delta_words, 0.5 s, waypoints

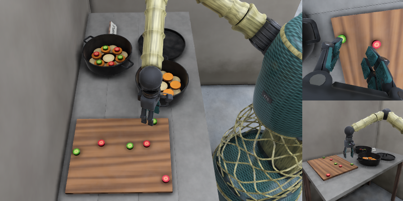R -2 1073 796, -1 100 2, -38 1 -92, 56. Base. Camera 1993, 0 78 63, 100 0 0

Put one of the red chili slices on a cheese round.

R left 23 down 49 near 76 tipnear 1 ccw 2 B500500500
